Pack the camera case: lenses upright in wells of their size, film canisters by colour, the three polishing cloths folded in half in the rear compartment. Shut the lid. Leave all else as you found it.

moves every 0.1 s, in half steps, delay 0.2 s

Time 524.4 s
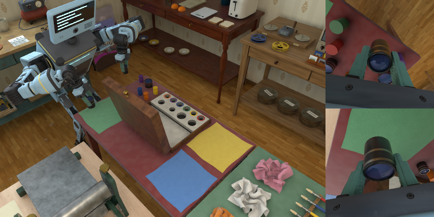C543 R380749542534594498507500600048e288717527 L421748621500600500546500589035e440702696

R478488547500512500500 L498490515500532500500
R476488548500510500500e494482503 L495490515500534500500e501498513
R476488548500510500500 L495490515500534500500e499496511
R476488548500510500500 L498490515499532499500
R478488544501510501500 L499492514500532500500
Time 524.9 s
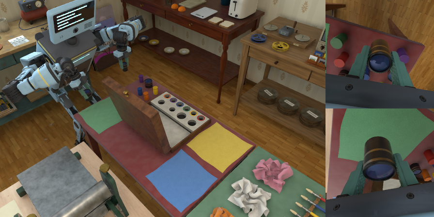C543 R374746555534594494517500599048e287714527 L420745626500600500572500570035e441703699

R484490536503508500500 L499492511500526500500
R489494526500506500500 L498494507501518499500
R492496512500504500500 L498498504
L499500501500502500500
hold
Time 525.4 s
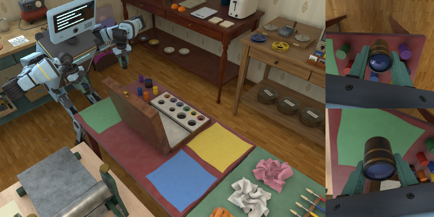C543 R370743564533594491525500597048e288711528 L420744629500600500586500551035e441704702

L500498500
hold
B500501499
B500503498
B499505496
B499508495
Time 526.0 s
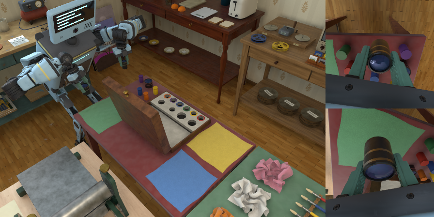C543 R369743564533594492525500597048e288710528 L420744629500600500586500551035e441704702

B499510493
B499512491
B499514490
B499516489
B499518487
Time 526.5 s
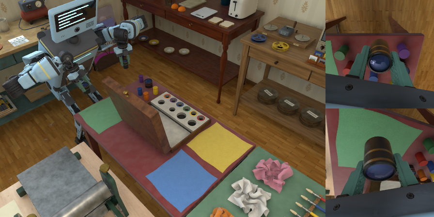C543 R370743567533594491528500596048e287710532 L421744630500600500587500549035e444704702

B498520485
B498521484
B498523483
B498525482
B498527481
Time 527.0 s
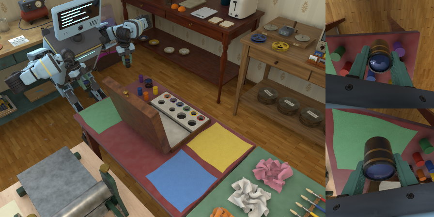C543 R370743572532594489533500594048e286710542 L425744633500600500590500544035e452704703

B498529480
B498530478
B498531477
B498533476
B498534475
